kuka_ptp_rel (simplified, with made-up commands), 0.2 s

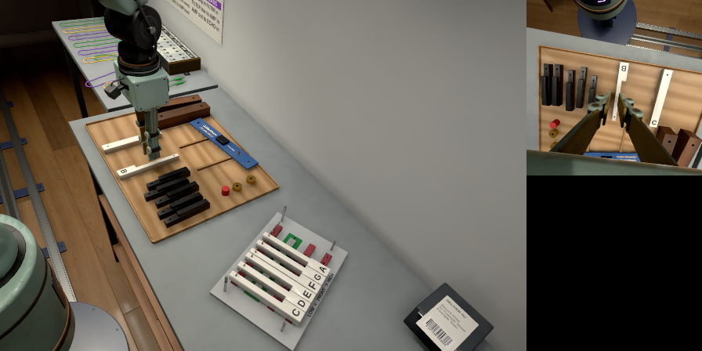R joints -14 19 141 -4 19 22, 475 100 84, 1 -2 -100, 8 100 -2, 19. Torso joints 25. Base. Camera 142 -604 732, 55 48 -69, 74 -66 13

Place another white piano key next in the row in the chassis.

PTP_REL {A1 -0.83, A2 1.17, A3 0.46, A4 0.12, A5 -1.64, A6 0.70}
